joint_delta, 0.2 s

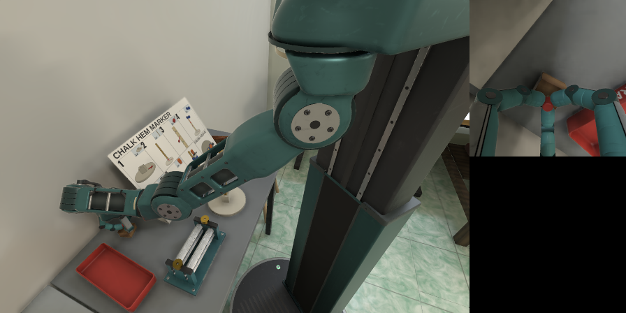R joints 32 43 48 -40 -92 -89, 479 -338 813, 0 -1 -100, 56 83 -1, 9, tips 0 -13 138, 11 7 138, -11 6 138. Torso joints 665. Base. Camera 308 237 1462, -30 -71 -63, -90 43 -5

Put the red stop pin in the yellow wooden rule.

R500500502500498498491t500502496i495497495m505497495 B500500500
